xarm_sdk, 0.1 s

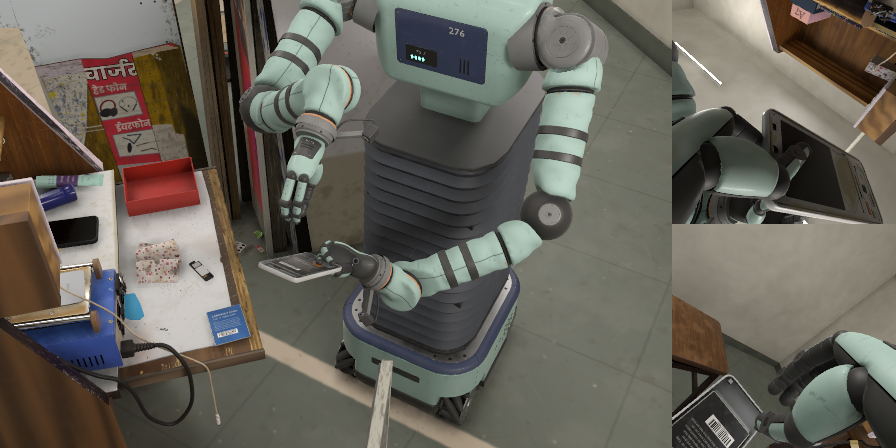R 622 -9 282, 38 2 -92, 92 13 38, 17, tips 13 25 105, 18 54 106, 3 54 105. L 586 9 157, 80 -1 60, 25 92 -31, 0, tips 34 -49 95, 17 -40 104, 4 -25 95. Camera 1336 476 1034, -64 -38 -67, -50 87 -1
right.set_servo_cartesian([621.9, -9.0, 281.7, 157.6, 1.7, 97.2])
right.set_gripper_position(177)
right.move_thumb(12.6, 24.6, 104.5)
right.move_index(17.6, 53.9, 105.7)
right.move_middle(3.4, 54.2, 105.3)
left.set_servo_cartesian([585.9, 8.6, 157.0, -27.4, 47.2, -35.8])
left.set_gripper_position(0)
left.move_thumb(34.1, -48.6, 95.0)
left.move_index(16.5, -39.6, 104.3)
left.move_middle(4.4, -25.4, 94.9)

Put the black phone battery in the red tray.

right.set_servo_cartesian([635.0, 3.0, 272.1, 162.7, 0.1, 92.0])
right.set_gripper_position(176)
right.move_thumb(12.6, 24.8, 104.9)
right.move_index(17.6, 54.1, 105.7)
right.move_middle(3.4, 54.3, 105.3)
left.set_servo_cartesian([585.9, 8.5, 157.4, -27.3, 47.1, -35.7])
left.move_thumb(23.0, -76.1, 70.8)
left.move_index(13.3, -7.1, 79.6)
left.move_middle(4.4, -25.2, 94.8)
